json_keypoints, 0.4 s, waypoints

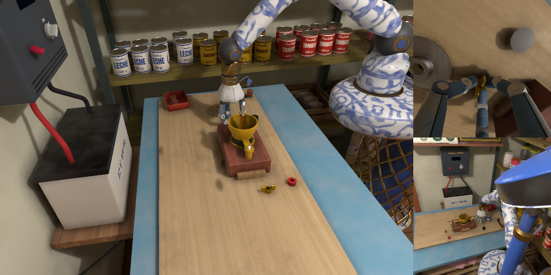R 592 -6 31, 0 0 -100, -8 100 0, 13, tips 0 -17 146, 11 6 146, -12 8 147. Base. Camera 771 828 593, -9 -80 -60, -99 14 -5
{"arm": {"points": [592.5, -6.7, 151.2, 593.3, -22.8, 31.1, 590.6, 10.2, 31.2], "thumb": [0.0, -17.0, 146.1], "index": [10.5, 5.8, 146.4], "middle": [-12.4, 7.8, 146.5]}, "base": [0.0, 0.0, 0.000]}

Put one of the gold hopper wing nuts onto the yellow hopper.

{"arm": {"points": [592.1, -2.1, 191.4, 592.3, -11.7, 71.4, 591.0, 8.3, 71.4], "thumb": [0.0, -10.5, 143.6], "index": [3.0, 1.8, 142.3], "middle": [-4.0, 0.8, 141.7]}, "base": [-0.1, 0.0, 0.000]}
